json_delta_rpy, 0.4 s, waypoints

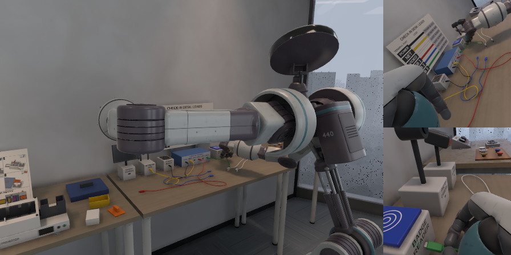R 943 -368 824, 60 -1 -80, -4 -100 -1, 0, tips 24 48 134, 28 67 136, 8 54 93. L 596 481 1088, 16 -10 -98, -60 78 -18, 10, tips 22 -37 154, 23 -79 155, 9 -55 93. Base. Camera -473 917 1425, 81 -55 -18, -56 -83 0

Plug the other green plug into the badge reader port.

{"right": {"position": {"x": 0.2, "y": 0.3, "z": 0.1}, "thumb": {"thumb_x": 0.5, "thumb_y": 5.9, "thumb_z": -3.1}, "index": {"index_x": 0.5, "index_y": -6.9, "index_z": -3.3}, "middle": {"middle_x": 0.0, "middle_y": -0.5, "middle_z": -3.0}}, "left": {"position": {"x": 0.0, "y": 0.1, "z": 0.0}, "thumb": {"thumb_x": -0.1, "thumb_y": -0.1, "thumb_z": 0.0}, "index": {"index_x": -0.9, "index_y": -0.6, "index_z": -0.1}, "middle": {"middle_x": 0.2, "middle_y": 0.1, "middle_z": -0.3}}}
